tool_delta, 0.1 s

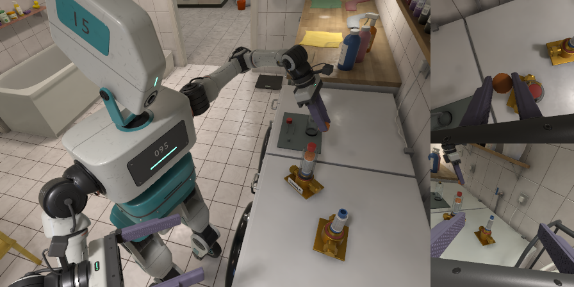R -105 476 224, 91 17 39, 42 -20 -89, 128. L 323 603 693, 44 86 -25, -49 0 -87, 33. Base. Camera 1702, -7 69 72, 100 10 0

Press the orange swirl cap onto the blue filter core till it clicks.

R500500500 L517549512497501504487 B500500500
